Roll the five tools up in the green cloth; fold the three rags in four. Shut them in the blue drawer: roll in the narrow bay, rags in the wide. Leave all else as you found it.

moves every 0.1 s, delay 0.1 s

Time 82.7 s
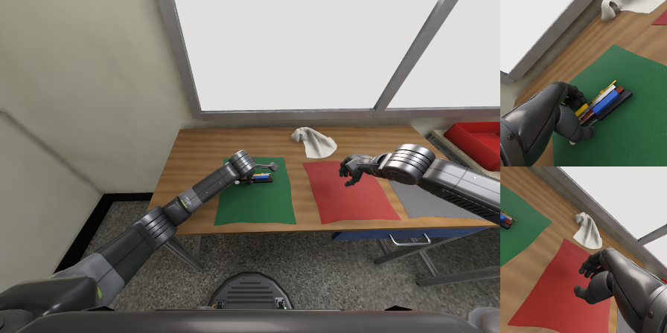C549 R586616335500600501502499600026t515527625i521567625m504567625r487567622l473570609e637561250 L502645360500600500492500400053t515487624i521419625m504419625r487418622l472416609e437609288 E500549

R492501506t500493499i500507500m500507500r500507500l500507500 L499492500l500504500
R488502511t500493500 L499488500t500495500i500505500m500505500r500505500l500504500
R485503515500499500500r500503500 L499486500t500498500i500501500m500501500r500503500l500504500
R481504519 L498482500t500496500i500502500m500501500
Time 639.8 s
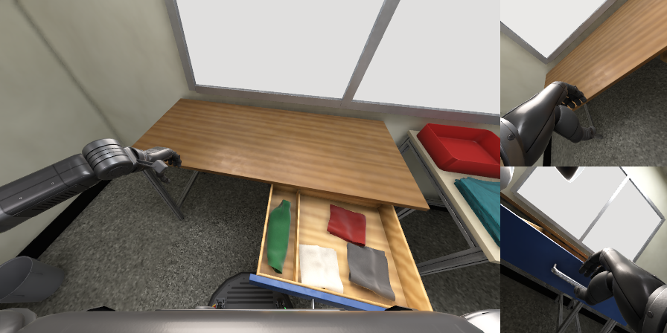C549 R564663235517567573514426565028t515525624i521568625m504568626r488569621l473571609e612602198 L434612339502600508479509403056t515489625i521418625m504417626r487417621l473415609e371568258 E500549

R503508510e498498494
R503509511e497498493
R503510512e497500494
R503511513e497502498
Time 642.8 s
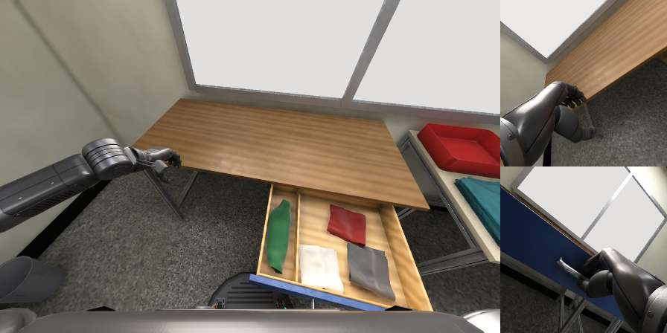C549 R566670243517567573514426565000t515541624i521555625m504556625r488559621l472556609e610602196 L434611339502600508479508403056t515489625i521418625m504417626r487417621l473415609e371568258 E500549

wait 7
R500499501
R501499503
R501499505
R502499509t503525488
R503499513
R504499517
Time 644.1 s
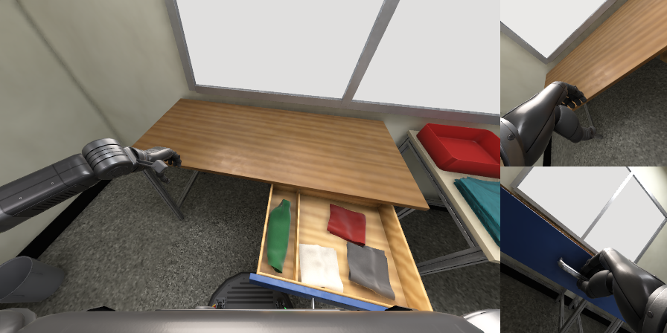C549 R566670245517567572514426566000t515540624i521553625m504554624r488558621l472556609e611602197 L434611339502600508479509403056t515489625i521418625m504417626r487417621l473415609e371568258 E500549

R504499519
R505499521
R505499523
R505499523
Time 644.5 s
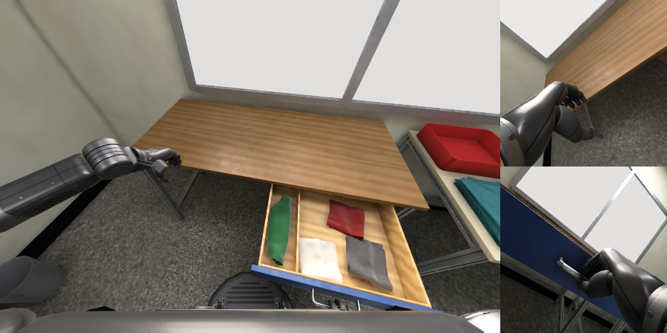C549 R568670252517567572514426566000t515540623i521553625m504554624r488558621l472556609e613602200 L434611339502600508479509403056t515489625i521418625m504417626r487417621l473415609e371568258 E500549

R505499523
R505499523
R505499523
R506499523
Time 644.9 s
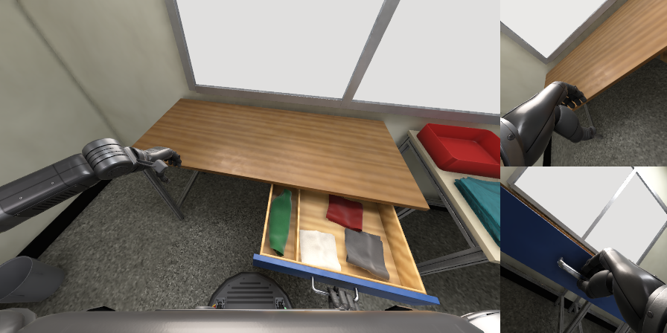C549 R569670259517567572514426566000t515540623i521553625m504554624r488558621l472556609e614603202 L434611339502600508479509403056t515489625i521418625m504417626r487417621l473415609e371568258 E500549

R506499523
R505499523
R505499522
R505499522
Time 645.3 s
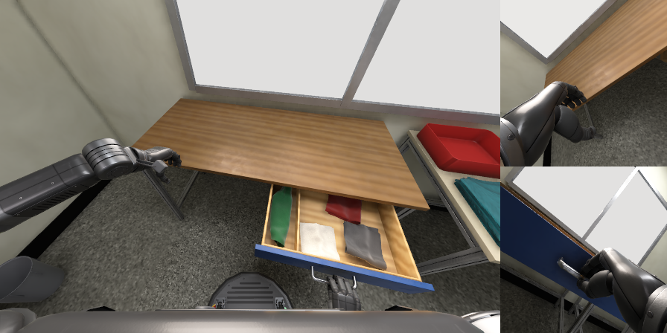C549 R571670268517567572514426566000t515540623i521553625m504554624r488558621l472556609e615603206 L434611339502600508479509403056t515489625i521418625m504417626r487417621l473415609e371568258 E500549

R506499523
R506499523
R506499523
R506499523
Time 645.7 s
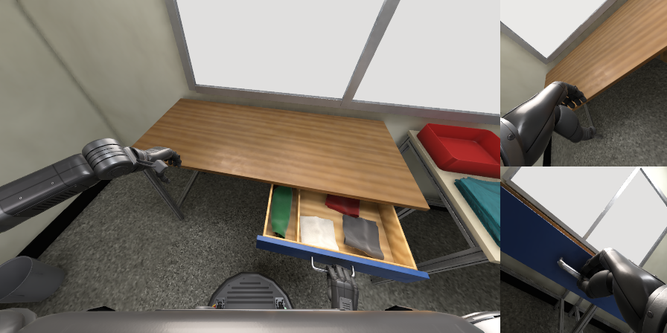C549 R573670275517567572514426566000t515540623i521553625m504554624r488558621l472556609e616603208 L434611339502600508479509403056t515489625i521418625m504417626r487417621l473415609e371568258 E500549

R506499523
R505499523
R506499523
R506499523
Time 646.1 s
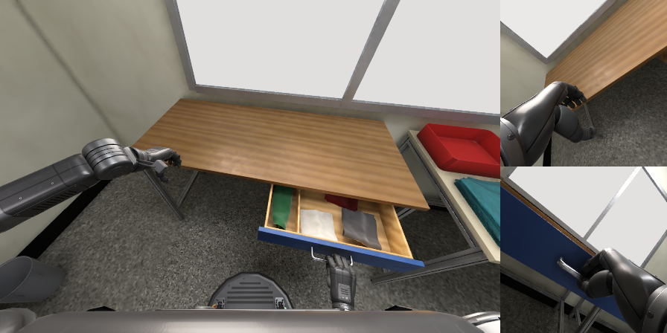C549 R575670284517567572514426566000t515540623i521553625m504554624r488558621l472556609e617604212 L434611339502600508479509403056t515489625i521418625m504417626r487417621l473415609e371568258 E500549

R506499523
R506499522
R506499522
R506499523
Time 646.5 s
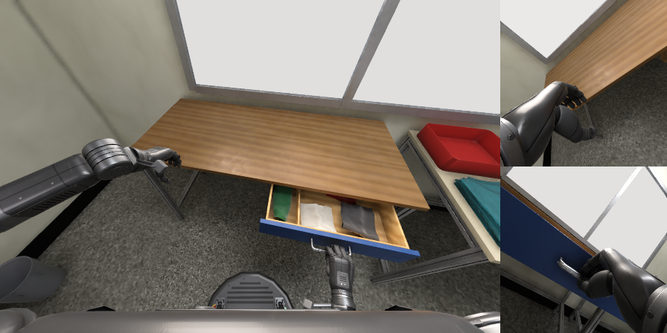C549 R576670291517567572514426566000t515540623i521553625m504554624r488558621l472556609e617604214 L434611339502600508479509403056t515489625i521418625m504417626r487417621l473415609e371568258 E500549

R506499523
R506499523
R506499523
R506498522
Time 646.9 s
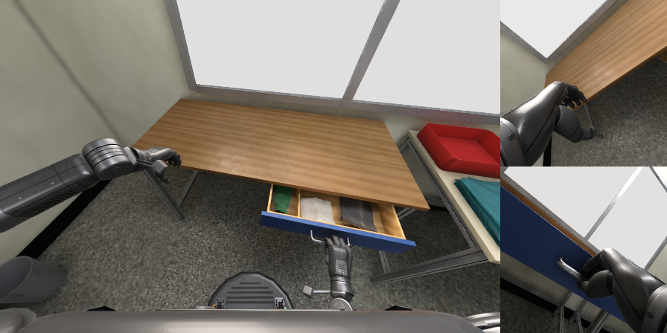C549 R578670299517567572514426566000t515541623i521553625m504554624r488558621l472556609e617605217 L434611339502600508479509403056t515489625i521418625m504417626r487417621l473415609e371568258 E500549

R506499522
R506499523
R506499523
R506499522
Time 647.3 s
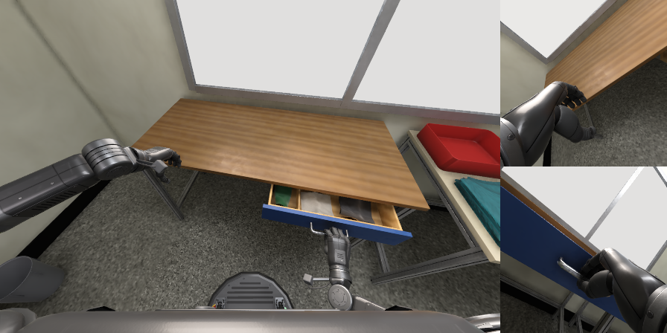C549 R580670307517567572514426566000t515540623i521553625m504554624r488558621l472556609e617606220 L434611339502600508479509403056t515489625i521418625m504417626r487417621l473415609e371568258 E500549

R506499522
R506499523
R506499523
R506498523
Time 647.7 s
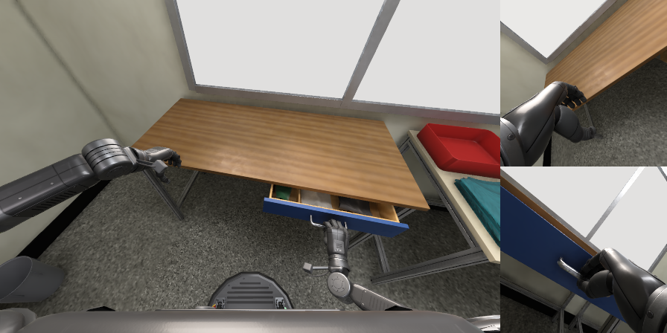C549 R582670315517567572514426565000t515541623i521553625m504554624r488558621l472556609e617607224 L434611339502600508479509403056t515489625i521418625m504417626r487417621l473415609e371568258 E500549

R506499523
R506499522
R506499521
R505499519500500501500
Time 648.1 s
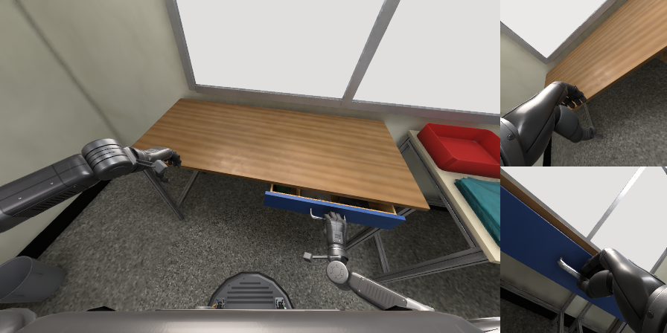C549 R584670324517567572514426565000t515540623i521553625m504554624r488558621l472556609e616609228 L434611339502600508479509403056t515489625i521418625m504417626r487417621l473415609e371568257 E500549

R505498518
R504498515
R504499513
R503499510
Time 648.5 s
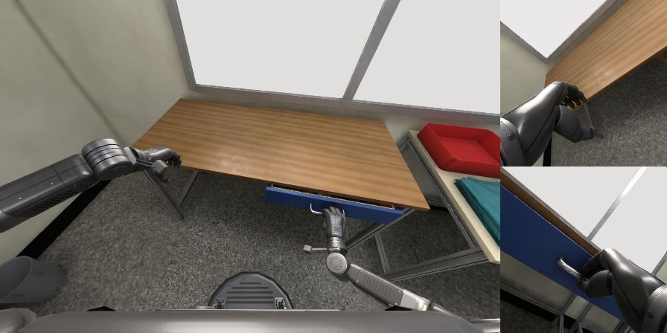C549 R585670328517567572514426566000t515541623i521553625m504554624r488558621l472556609e615610230 L434611339502600508479508403056t515489625i521418625m504417626r487417621l473415609e371568257 E500549

R503498507
hold
hold
hold
R502499505
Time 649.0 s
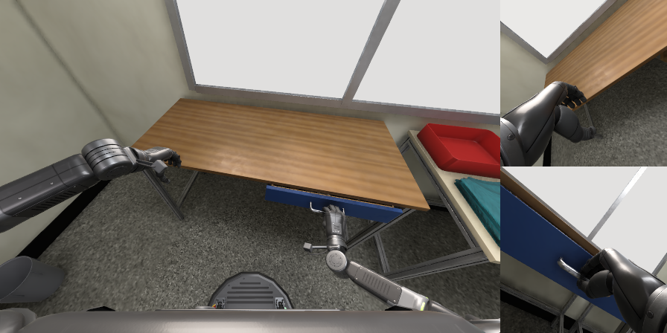C549 R585670330517567572514426566000t515541623i521553625m504554624r488558621l472556609e615610231 L434611339502600508479508403056t515489625i521418625m504417626r487417621l473415609e371568257 E500549

R502499506
R503498506
R503498506
R503499507
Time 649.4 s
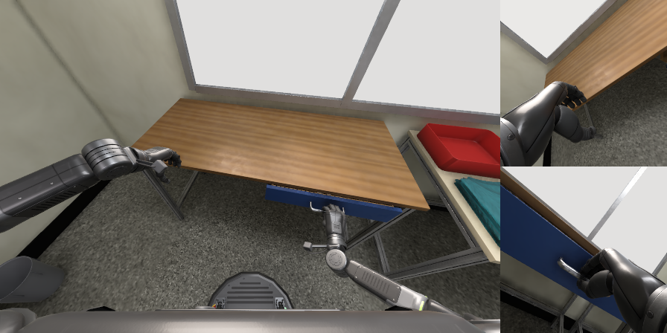C549 R585670331517567572514426566000t515540623i521553625m504554624r488558621l472556609e615610231 L434611339502600508479509403056t515489625i521418625m504417626r487417621l473415609e371568257 E500549

R503499507
R503498506
R502498506
R503499507
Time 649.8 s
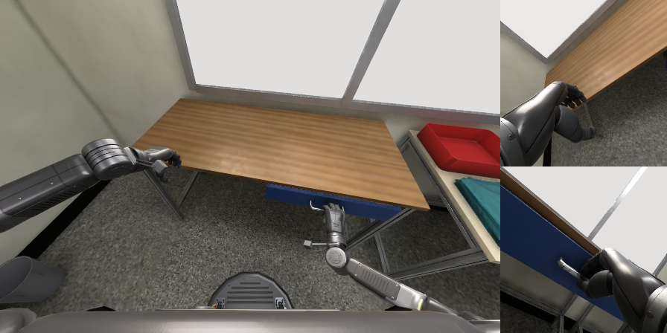C549 R586670332517567572514426566000t515540623i521553625m504554624r488558621l472556609e614610232 L434611339502600508479508403056t515489625i521418625m504417626r487417621l473415609e371568257 E500549

R503499507
R503498506
R502498506
R503498507
